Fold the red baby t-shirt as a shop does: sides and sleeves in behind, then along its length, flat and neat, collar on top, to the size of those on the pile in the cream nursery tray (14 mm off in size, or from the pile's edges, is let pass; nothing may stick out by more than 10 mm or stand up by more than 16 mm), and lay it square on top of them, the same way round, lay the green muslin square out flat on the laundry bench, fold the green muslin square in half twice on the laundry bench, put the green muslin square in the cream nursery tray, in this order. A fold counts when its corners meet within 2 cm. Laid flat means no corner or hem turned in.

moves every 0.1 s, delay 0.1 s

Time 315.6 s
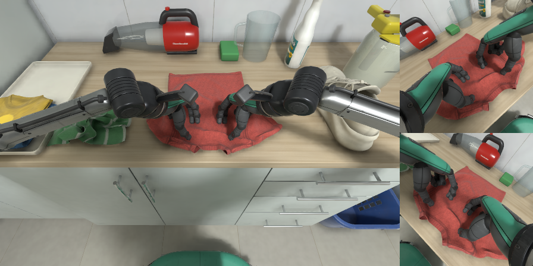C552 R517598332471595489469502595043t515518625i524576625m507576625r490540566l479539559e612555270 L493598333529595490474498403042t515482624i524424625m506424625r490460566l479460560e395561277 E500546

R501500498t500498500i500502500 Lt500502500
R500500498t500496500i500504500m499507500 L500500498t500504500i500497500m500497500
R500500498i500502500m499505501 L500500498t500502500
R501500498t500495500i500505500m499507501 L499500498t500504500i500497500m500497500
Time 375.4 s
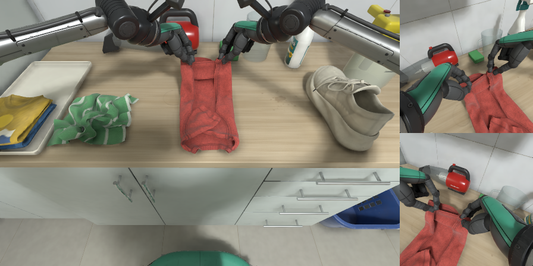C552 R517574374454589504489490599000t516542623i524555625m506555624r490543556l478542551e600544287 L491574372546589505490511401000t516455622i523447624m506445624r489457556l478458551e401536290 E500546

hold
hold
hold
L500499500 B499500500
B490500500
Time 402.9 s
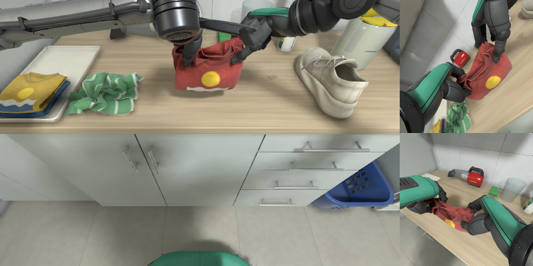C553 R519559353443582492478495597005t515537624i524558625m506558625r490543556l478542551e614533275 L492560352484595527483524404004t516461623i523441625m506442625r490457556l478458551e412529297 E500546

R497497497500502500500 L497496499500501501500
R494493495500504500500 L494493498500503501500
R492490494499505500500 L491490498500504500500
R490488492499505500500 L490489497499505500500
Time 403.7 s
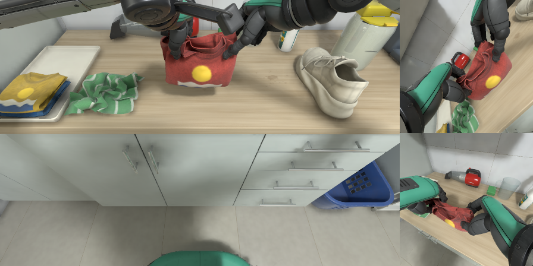C553 R513553348442582497490497599005t515538624i524558625m506558625r490543556l478542551e612531277 L486554350485595528473524407004t516461623i523441625m506442625r490457556l478458551e404527292 E500546

R485492488499507500500 L487491495499507501500
R485493488499507500500 L486493495500507501500
R485493488499507500500m500496498e493492508 L486494494500507500500
R485494487499507500500e491491509 L486494494499506500500
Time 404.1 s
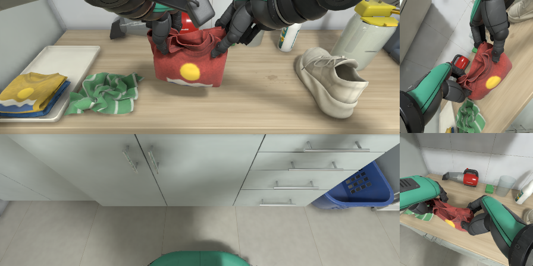C553 R506549343442582502500498600005t515538624i524558625m506558625r490543556l478542551e610529280 L480551348486595529463523410004t516461623i523441625m506442625r490457556l478458551e397526287 E500546

R485495487499506500500t501508498e491493509 L486495493499506501500
R485496488499506500500e490495510 L487496494500506501500
R486496489500505499500e489493510 L488497494500506500500
R487498489500505499500 L489498494499505500500
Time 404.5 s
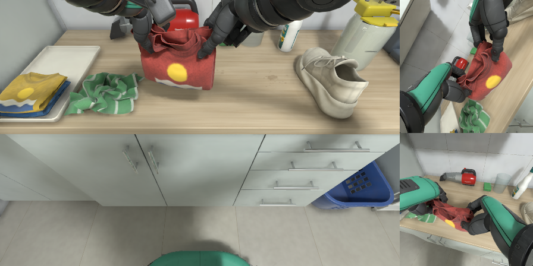C553 R500547338442582506510499599005t515538624i524558625m506558625r490543556l478542551e605525284 L474549346489595530455522414004t516461623i523441625m506442625r490457556l478458551e391527281 E500546

R489499490499505500500 L491499495499504501500
R491499492499504500500 L493499496500504501500
R496499496 L496499497
R499499498
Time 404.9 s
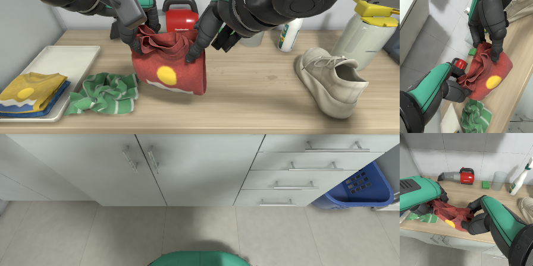C553 R495546334444582510517500599005t515538624i524558625m506558625r490543556l478542551e601523288 L470548344490595530448521417004t517461623i523441625m506443625r490457556l478458551e386527276 E500546

L500500500
hold
hold
hold
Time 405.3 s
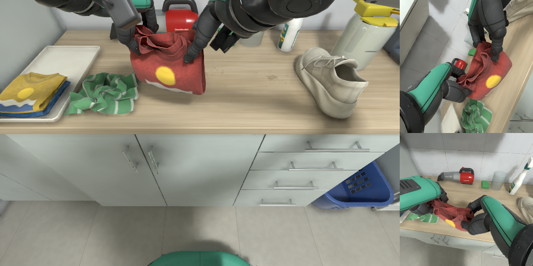C553 R495546334444582510517500598005t515538624i524558625m506558625r490543556l478542551e600523288 L470548343490595530448521417004t517461623i523441625m506443625r490457556l478458551e386527275 E500546

hold
hold
hold
B502504505
B508513516
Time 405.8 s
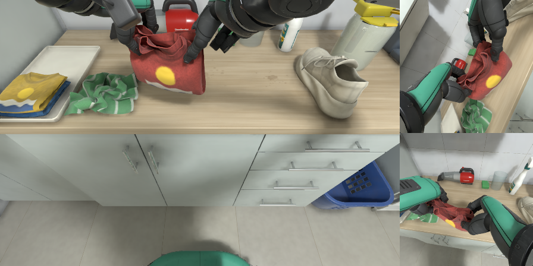C553 R495546334444582510517500598005t515538624i524558625m506558625r490543556l478542551e601523288 L470548343490595530448521417004t517461623i523441625m506443625r490457556l478458551e386527275 E500546

R497500501500500500500 B515525530
B520536543
B524545552
B527551559
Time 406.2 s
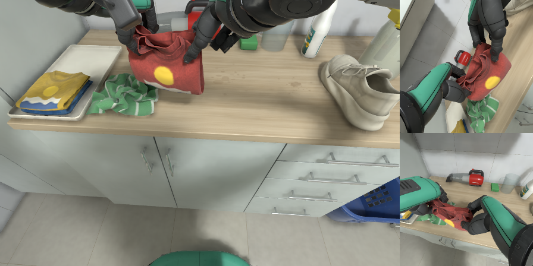C552 R495546334443582510517500598005t515538624i524558625m506558625r490543556l478542551e599523288 L470548343489595531448521417004t517461623i523441625m506443625r490457556l478458551e385527276 E500546

B529553562
B528552562
B526548557
B523542549
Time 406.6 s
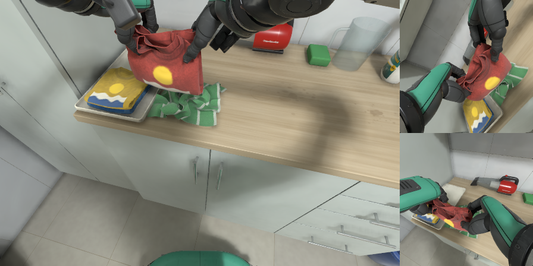C553 R495546334444582510517500598005t515538624i524558625m506558625r490543556l478542551e601523287 L470548343490595530448521417004t516461623i523441625m506442625r490457556l478458551e386527275 E500546

B518532538
B512521525
B505509511
hold
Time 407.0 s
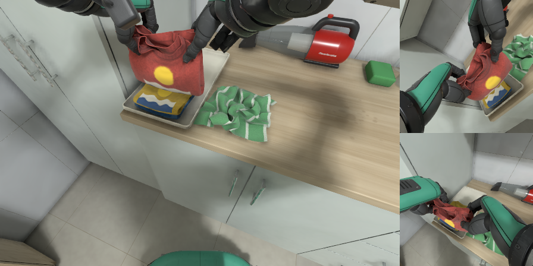C553 R495547334444582510517500598005t515538624i524558625m506558625r490543556l478542551e602523287 L470548343491595530448521417004t516461623i523441625m506442625r490457556l478458551e388527274 E500546

hold
hold
hold
hold
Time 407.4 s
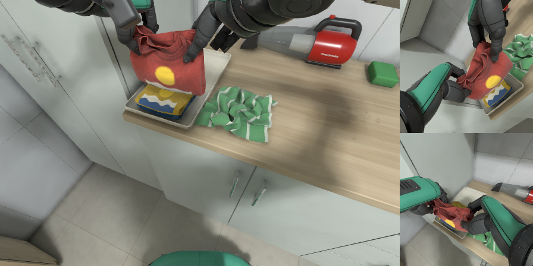C552 R495546334443582510517500598005t515538624i524558625m506558625r490543556l478542551e600523288 L470548343490595531448521417004t516461623i523441625m506442625r490457556l478458551e385527276 E500546

hold
hold
R499501500 L499501500
R495502501 L495503501
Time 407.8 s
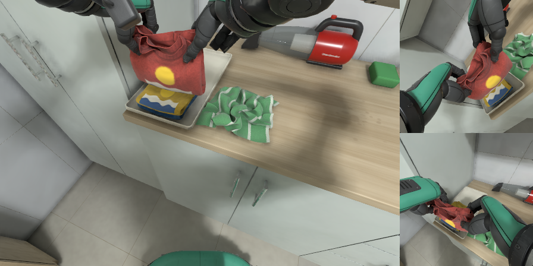C553 R495546334443582510517500598005t515538624i524558625m506558625r490543556l478542551e601523288 L470548343490595530448521417004t516461623i523441625m506442625r490457556l478458551e386527275 E500546

R492504502499500500500 L492505502499500500500
R491504503 L491505503
R491504503 L492505503499499501500
R492504503499499500500 L492505503
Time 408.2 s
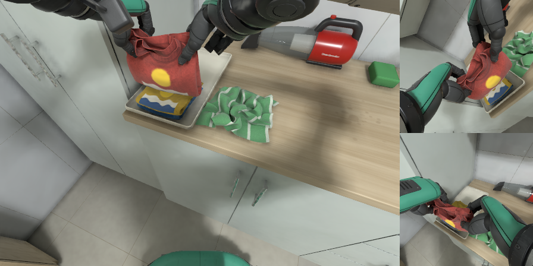C553 R492548335443582509517501598005t515538624i524558625m506558625r490543556l478542551e598524290 L467550344490595530448520417004t516461623i523442625m506442625r490457556l478458551e385528273 E500546

R491505503 L491505503
R490506503 L490506503
R490505503499500499500 L490506502499500500500
R491505502 L490506502
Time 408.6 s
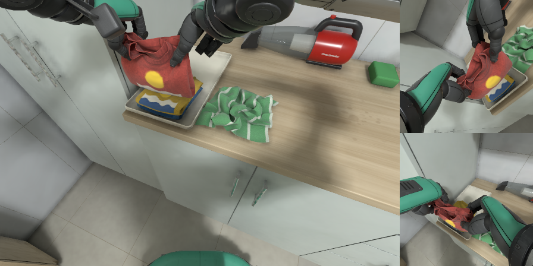C553 R488550336443582508516502599005t515538624i524558625m506558625r490543556l478542551e594524292 L463553346489595529449519417004t516461623i523442625m506442625r490457556l478458551e383529271 E500546

R491504502 L491505503499499501500
R492504503 L492505503
R493503502499500500500 L494504502
R495502502 L495503501
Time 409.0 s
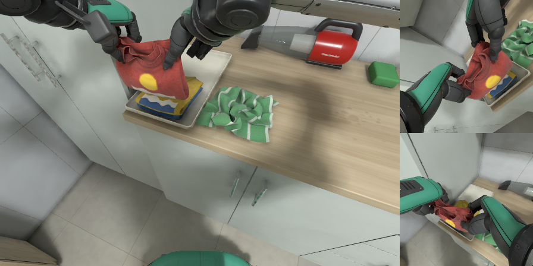C553 R484552337444583507516503599005t515538624i524558625m506558625r490543556l478542551e590525295 L459555347488595527449518416004t516461623i523442625m506442625r490457556l478458551e382530269 E500546

R497501501 L497502501
hold
hold
hold
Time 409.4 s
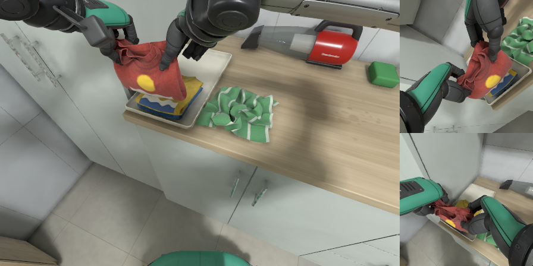C553 R482553338444583506516504599005t515538624i524558625m506558625r490543556l478542551e589525296 L458556347488595527449518416004t516461623i523442625m506442625r490457556l478458551e381531268 E500546

hold
hold
L500499499
hold
hold
L500499500
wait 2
R500501500 L500501500499500501500
R500503500499499500500 L500503500
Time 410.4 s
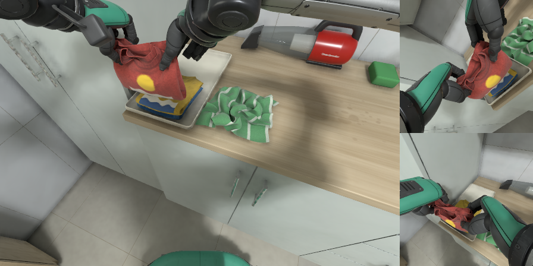C553 R482553338444583506516504599005t515538624i524558625m506558625r490543556l478542551e589525296 L458556347488595527449518416004t516461623i523442625m506442625r490457556l478458551e381531268 E500546

R500505500 L500505500
R500505501499500501500 L500505501499500501500
R500505501 L500505501
R500505501498500500500e500499500 L500505501499500501500
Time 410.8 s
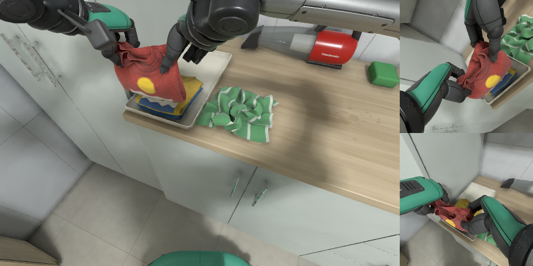C553 R482555338444582505516505599005t515538624i524558625m506557625r490543556l478542551e589527296 L458558347486596526449516416004t516461623i523442625m506442625r490457556l478458551e381531269 E500546

R500506502498500500500 L500506501499500502500
R500506502498500500500 L500506502
R501506503 L500506503499500501500
R501506503498500500500 L501506503498500501500
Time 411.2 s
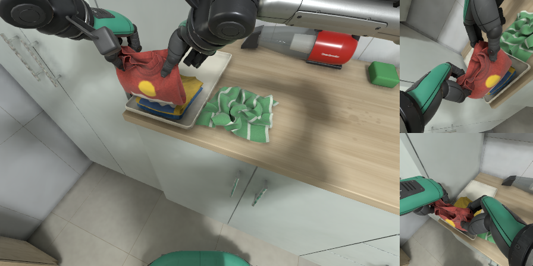C553 R482558339444583502516508598005t515538624i524558625m506557625r490543556l478542551e589527296 L457561348485596525449514415004t516461623i523442625m506442625r490457556l478458551e382532270 E500546

R501506505497500501500 L502506505498499502500
R502506507497500501500 L502506507498499502500
R504506510497499500500 L503506509497499502500
R505506511497499500500 L505506510497499502500
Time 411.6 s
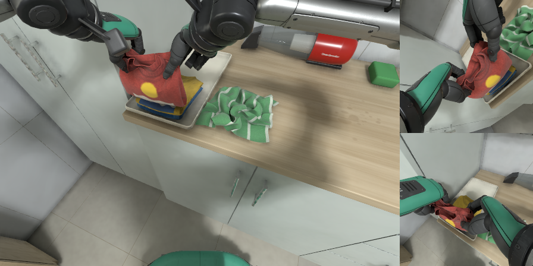C553 R483561342443582499515512598005t515538624i524558625m506557625r490543556l478542551e589529296 L458564351482596521449509414004t516461623i523442625m506442625r490457556l478458551e384532273 E500546

R506506512497500501500 L505506511497499502500
R506507512497500501500 L505506511497500502500
R505508512497499500500 L505507510498500502500e508498510
R504508511496499500500 L504508510498500502500
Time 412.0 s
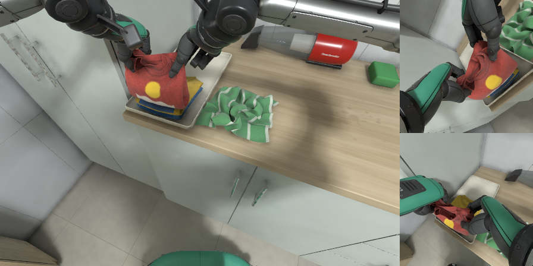C553 R485564347442582494514517597005t515538624i524558625m506557625r490543556l478542551e590531296 L460567355479596516449503414004t516461623i523442625m506442625r490457556l478458551e388533278 E500546

R504509511497500501500 L504508510498500502500
R504509511497501501500 L504508509497500502500
R505510511497500500500e498501501 L504509509497500502500
R504510510497500500500 L504509509498500502500
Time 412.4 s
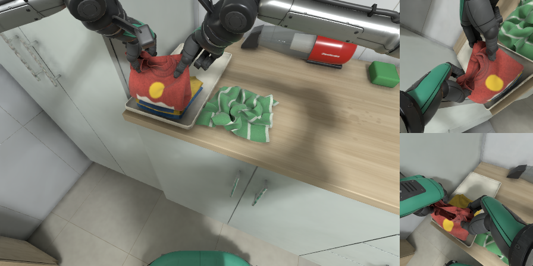C553 R487568352442581490514522596005t515538624i524558625m506557625r490543556l478542551e589533296 L462570359476596512449498414004t516461623i523442625m506442625r490457556l478458551e392532282 E500546

R504510510497500500500 L504509509498500502500
R504510509497500501500 L503509509498500502500
R504509509497500501500 L503508508498500502500
R504509509497500500500 L503508508498499502500
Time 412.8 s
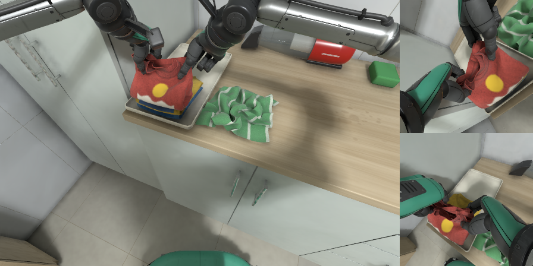C553 R489572356441580486513527595005t515538624i524558625m506557625r490543556l478542551e588534296 L463575364473596509450494414004t516461623i523442625m506442625r490457556l478458551e396533286 E500546

R503509508497500500500 L503508507498499502500
R503508507497500501500 L503508507498500502500
R503508507497500500500 L503507506498500502500
R503508507498500500500 L502506506498499501500
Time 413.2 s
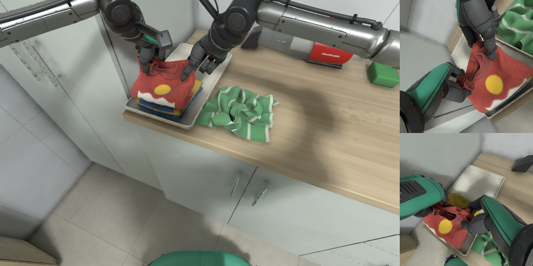C553 R490576359441578482513532594005t515538624i524558625m506557625r490543556l478542551e587536297 L464578367470595505450489414004t516461623i523442625m506442625r490457556l478458551e400534290 E500546

R502507506498499500500 L502506506498499501500
R502506506498499500500 L502506505498500501500
R502506505498500501500 L502505505498500501500
R502506504498500501500 L502505505
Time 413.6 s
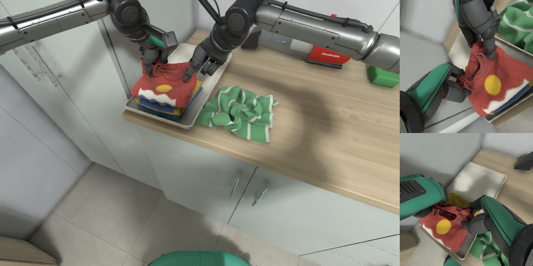C553 R491580362441578478512535593005t515538624i524558625m506557625r490543556l478542551e585538297 L465581369469595501451485414004t516461623i523442625m506443625r490457556l478458551e404535292 E500546

R502505504498500500500 L501504504499500501500
R501504504 L501504503499500501500
R501502502499500500500
hold
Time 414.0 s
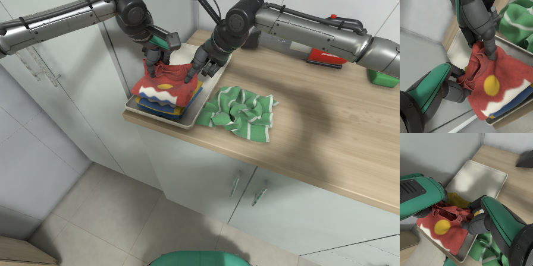C553 R491582364440577476512537592005t515538624i524558625m506557625r490543556l478542551e584539298 L466583371468595500452483414004t516461623i523442625m506443625r490457556l478458551e406536294 E500546

hold
hold
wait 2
L500500500499500500500
hold
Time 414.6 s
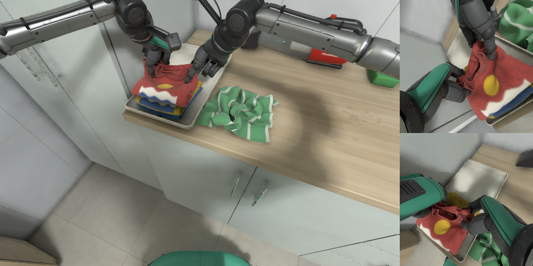C553 R491582364440577476512538592005t515538624i524558625m506557625r490543556l478542551e584539298 L466583371468595500452483414004t516461623i523442625m506443625r490457556l478458551e406536294 E500546

hold
R500501500 L500500499
R500502499 L500502499
R500503499 L500503499499500501500
R501503499499500500500 L500503499
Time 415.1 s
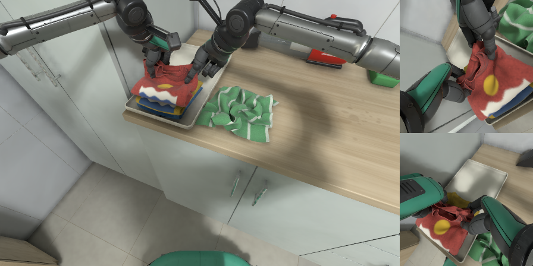C553 R491582364440577476512538592005t515538624i524558625m506557625r490543556l478542551e584539298 L466583370468595499452483414004t516461623i523442625m506443625r490457556l478458551e407536294 E500546

R501503499 L501503499
R500503499499500500500 L501504499
R500504499499500500500 L500504499499500501500
R500504499499500500500 L500504499
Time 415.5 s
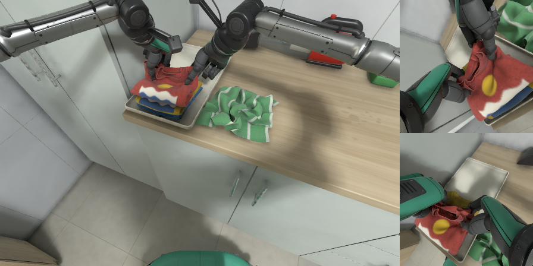C553 R492584363440576475512539591005t516538624i524558625m506557625r490543556l478542551e584540298 L466585370467594498452482414004t516461623i523442624m506442625r490457556l478458551e407536294 E500546

R500503499499500500500 L500504499
R500503499 L500504499499500500500
R500503499499500500500
R500503499 L500504499
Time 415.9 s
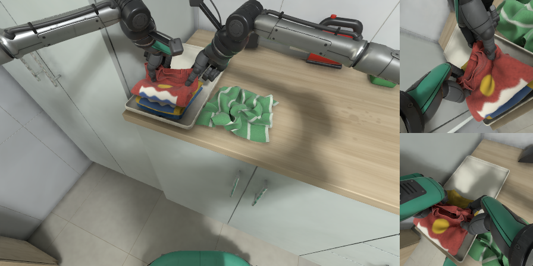C553 R492585363440576474512540591005t516538624i524558625m506557625r490543556l478542551e584541298 L466586370466594497452480415004t516461623i523442624m506442625r490457556l478458551e408537294 E500546

Rt500510496i499494498m500495498
Rt500513496i499493498m500494498 L500503499499500501500
Rt501514495m500493498
R500502500t501516494i499492497m500492497
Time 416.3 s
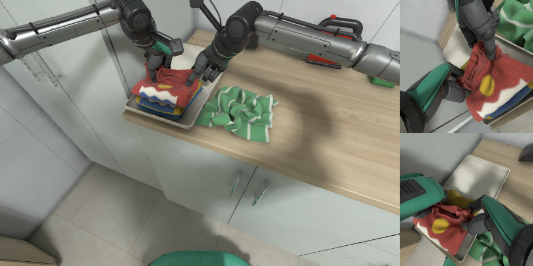C553 R492585363440576474512540591005t516538624i524558625m506557625r490543556l478542551e584541298 L466586370466594497452480415004t516461623i523442624m506442625r490457556l478458551e408537295 E500546

Rt501519493i498491497m499491496 L499503500
Rt501520492i498490496
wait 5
R500499499 L499501499500500499500
R499496498501500500500e502494500 L499498498501500499500
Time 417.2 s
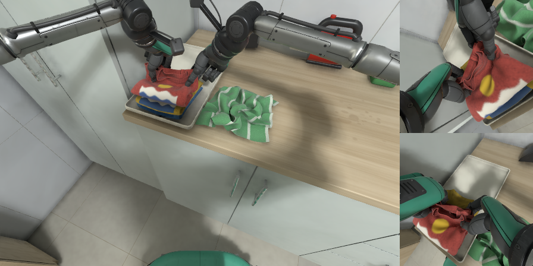C553 R492585363440576474512540591004t516538624i524557625m506556625r490543556l478542551e584541298 L466586370466594497452479415004t516461623i523442624m506442625r490457556l478458551e408537295 E500546

R499493497502500500500 L498495498
R499492497502500499500t501517494i499492498m500493497 L499493497502500499500
R499491497502500499500t500511496i499495498m500495498 L499491497e495494497
R498490496502500500500t500509497i499496498m500496498 L498490497502499499500
